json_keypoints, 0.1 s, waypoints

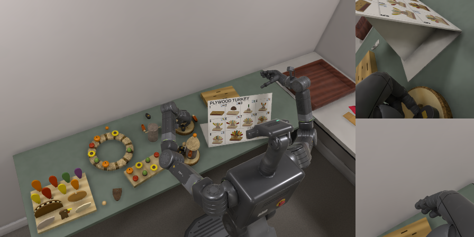R 509 -430 334, 52 63 -57, 77 -64 0, 96, tips 15 -12 123, 21 106 124, 4 106 125, -13 107 122, -28 104 102. L 597 13 57, 17 -4 -99, 23 97 0, 6, tips 15 -32 124, 16 -60 125, 7 -44 68, -10 -40 59, -21 -39 54. Base. Camera -297 657 1374, 55 -37 -75, -48 -87 7
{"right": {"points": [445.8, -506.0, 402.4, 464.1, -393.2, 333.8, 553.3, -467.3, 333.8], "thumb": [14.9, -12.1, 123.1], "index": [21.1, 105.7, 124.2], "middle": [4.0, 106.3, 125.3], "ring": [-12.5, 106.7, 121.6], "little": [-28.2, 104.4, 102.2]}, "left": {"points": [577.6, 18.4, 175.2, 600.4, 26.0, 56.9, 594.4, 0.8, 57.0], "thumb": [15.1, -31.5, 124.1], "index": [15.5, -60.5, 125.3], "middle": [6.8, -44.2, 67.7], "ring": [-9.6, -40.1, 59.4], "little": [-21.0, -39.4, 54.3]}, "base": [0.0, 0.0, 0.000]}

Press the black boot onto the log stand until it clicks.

{"right": {"points": [444.9, -505.0, 402.6, 464.5, -392.7, 333.6, 553.1, -467.5, 334.2], "thumb": [14.9, -12.0, 123.1], "ring": [-12.6, 106.7, 121.6]}, "left": {"points": [577.4, 19.3, 164.7, 599.8, 22.9, 46.4, 595.1, 3.5, 46.6], "thumb": [20.1, -70.0, 105.1], "index": [23.5, -23.5, 104.4], "middle": [6.8, -44.2, 64.7], "ring": [-9.7, -40.2, 58.1], "little": [-21.0, -40.4, 52.3]}, "base": [0.0, 0.6, 0.000]}
